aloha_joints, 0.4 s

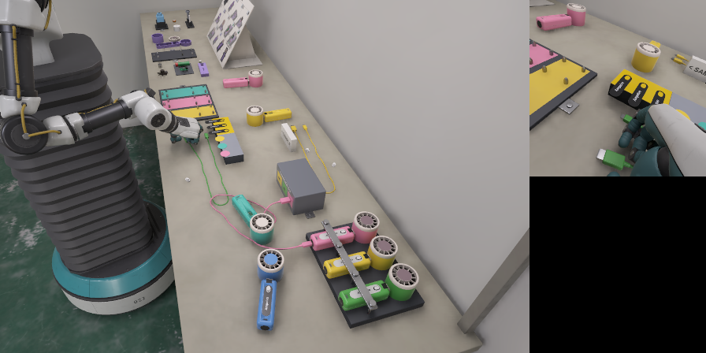R joints -26 22 120 29 -49 20, 323 -246 7, 4 37 -93, 100 -9 0, 18, tips 17 23 106, 17 68 108, 6 44 74, -10 40 66, -21 39 59. Torso joints 411. Base. Camera 19 -1244 729, 40 64 -66, 86 -52 1
[-0.462, 0.389, 2.087, 0.502, -0.861, 0.349, 0.19, 0.017, 0.023, 0.106, 0.017, 0.068, 0.108, 0.006, 0.044, 0.074, -0.010, 0.040, 0.066, -0.021, 0.039, 0.059, 0.411, 0.000, 0.000, 0.000]

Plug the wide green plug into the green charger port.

[-0.430, 0.405, 2.055, 0.559, -0.873, 0.285, 0.14, 0.018, 0.026, 0.106, 0.018, 0.064, 0.107, 0.006, 0.044, 0.073, -0.010, 0.040, 0.065, -0.022, 0.039, 0.059, 0.411, 0.000, 0.000, 0.000]
